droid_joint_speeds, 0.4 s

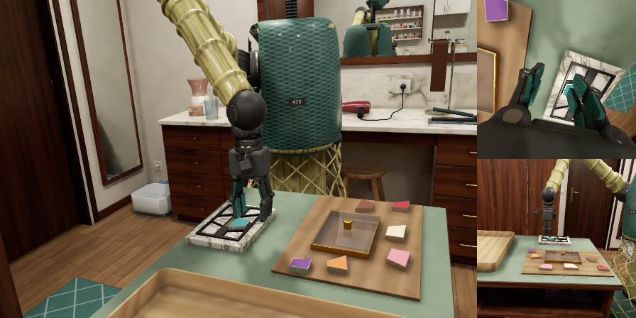R joints 129 18 26 102 -47 -43 63, 736 -149 88, 0 0 -100, -35 -93 0, 53. Torso joints 605. Base. Camera 1571 -105 464, -95 -8 -29, -6 100 -7

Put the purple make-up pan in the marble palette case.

[-0.27, -0.20, 0.20, -0.60, 0.17, -0.28, -0.21, 0.49, 0.000, 0.000, 0.000, 0.000]
